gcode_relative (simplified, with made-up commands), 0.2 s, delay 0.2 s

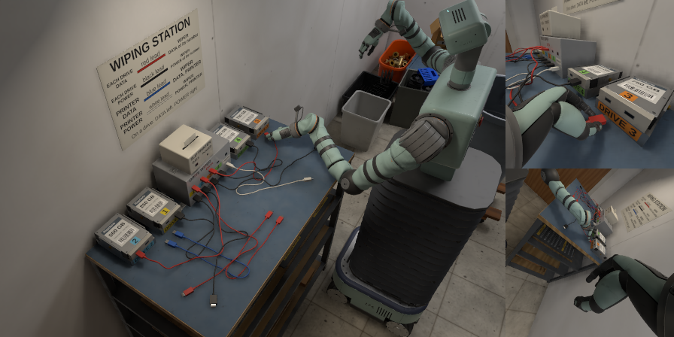R 420 -306 232, 16 -7 -98, 42 91 0, 19, tips 12 17 104, 12 61 105, 6 36 62. L 617 146 22, 73 -26 -64, -34 -94 0, 4, tips 14 -28 104, 13 -51 104, 5 -37 53. Base. Camera -20 1256 1132, 38 -59 -71, -84 -54 0

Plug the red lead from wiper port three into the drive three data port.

T1 G91 G1 X-0.1 Y-0.3 Z-0.1
T2 G91 G1 X-0.4 Y2.7 Z7.1 A0.3 B0.8 C7.4 S0.0
T2 M100 (thumb) 0.5 -5.0 -2.0
T2 M100 (index) 0.5 4.0 -2.4
